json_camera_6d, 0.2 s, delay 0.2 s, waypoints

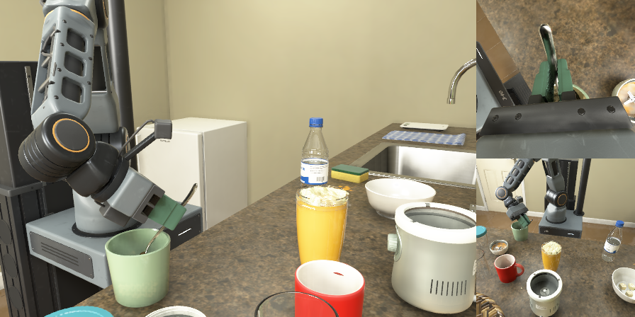R -103 85 581, 67 52 52, 51 18 -84, 10. Camera 336, -1 -97 -24
{"arm": {"position": [-0.103, 0.085, 0.581], "rotation": [0.535, -0.833, 0.143, 0.509, 0.182, -0.842], "gripper": 0.010}}

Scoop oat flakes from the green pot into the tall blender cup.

{"arm": {"position": [-0.089, 0.082, 0.589], "rotation": [0.662, -0.706, 0.251, 0.511, 0.180, -0.841], "gripper": 0.000}}
